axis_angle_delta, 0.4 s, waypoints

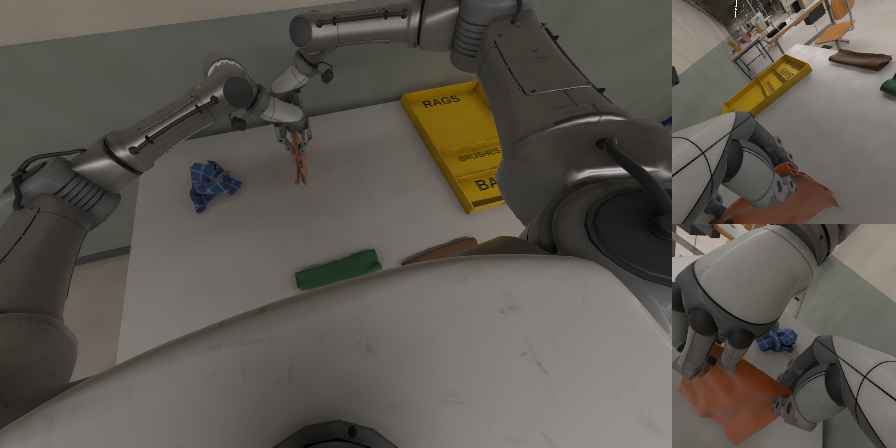R 705 -70 985, 0 0 -100, 9 100 0, 0, tips 18 45 133, 25 60 135, 7 58 134, -11 46 60. L 594 -61 984, 0 0 -100, 9 100 0, 0, tips 17 -41 133, 26 -58 135, 6 -58 135, -11 -46 61. Base. Camera 116 -20 1463, 41 -14 -90, -31 -95 0

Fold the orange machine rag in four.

right position: 0.0 0.1 0.0; rotation: -0.24 0.96 -0.16 0.1; thumb: 0.1 1.1 -0.4; index: -0.1 -0.8 -0.3; middle: -0.1 -0.6 -0.3; ring: 0.0 0.0 0.0
left position: 0.0 0.0 0.0; gripper: 0.0; thumb: 0.1 -1.3 -0.4; index: -0.2 0.8 -0.3; middle: 0.0 0.8 -0.4; ring: 0.0 0.1 0.0
base: 0.0 -0.1 0.0
